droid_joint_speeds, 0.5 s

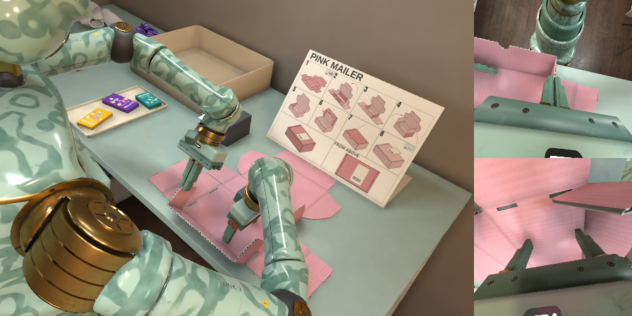R joints 58 31 -59 101 101 -109 -6, 468 -102 17, -4 26 -96, -99 -14 0, 84. L joints 98 16 -104 87 148 -99 103, 403 37 80, -49 -6 -87, -13 99 0, 2. Torso joints 276. Base. Camera 9 -545 733, 54 57 -62, 78 -62 10

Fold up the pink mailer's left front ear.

[0.00, 0.00, 0.00, 0.00, 0.00, 0.00, 0.00, 0.24, -0.07, -0.08, 0.00, -0.34, 0.14, -0.16, -0.16, 0.97, 0.000, 0.000, 0.000, 0.000]
